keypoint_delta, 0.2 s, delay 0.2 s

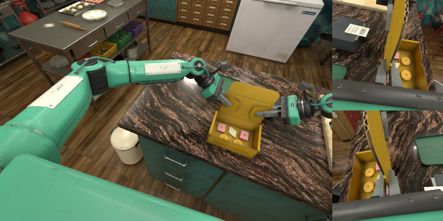R 375 508 399, -75 57 33, 40 0 92, 7. L 262 504 450, 74 57 -35, -43 1 -90, 6. Base. Head 17 51. Camera 1570, 0 78 63, 100 0 0

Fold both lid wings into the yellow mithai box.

R497500495484500468518501540 L501500499504500507499500497 B500500500
